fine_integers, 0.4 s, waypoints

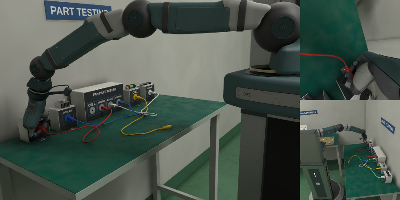R 371 -668 835, -41 -51 -75, 81 17 -56, 0, tips 22 36 106, 19 57 107, 7 45 62. Base. Camera 734 239 1148, -69 -69 -24, -70 71 -3
37064,-66751,83468,-16747,-23685,10834,38,2164,3585,10562,1894,5734,10705,659,4512,6248,0,0,0

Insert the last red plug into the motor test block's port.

37060,-67527,83938,-16798,-23672,10883,0,2042,5701,9141,2288,3731,9259,661,4514,6239,1,0,4
